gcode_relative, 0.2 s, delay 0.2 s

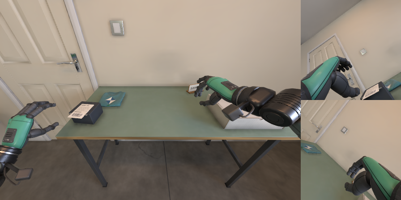R 544 -191 218, 58 19 -79, 75 27 61, 19, tips 13 22 124, 21 57 126, 4 56 126, -12 111 120, -27 69 109. L 504 386 156, 94 -12 -32, -31 3 -95, 67, tips 15 -6 125, 21 -88 125, 4 -87 126, -13 -88 121, -27 -90 109. Base. Head 0 22. Camera 186 0 443, 83 0 -56, 0 -100 0

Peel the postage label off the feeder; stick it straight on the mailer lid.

T1 G91 G1 X0.0 Y0.0 Z0.0 A0.0 B0.0 C0.0 S19.4
T2 G91 G1 X6.1 Y-1.3 Z-18.0 A-0.4 B-3.3 C-0.5 S46.6
T2 M100 (thumb) 0.0 -8.2 0.0
T2 M100 (index) 0.0 8.7 0.0
T2 M100 (middle) 0.0 8.6 0.0
T2 M100 (ring) 0.0 8.6 0.0
T2 M100 (little) 0.1 9.0 0.3
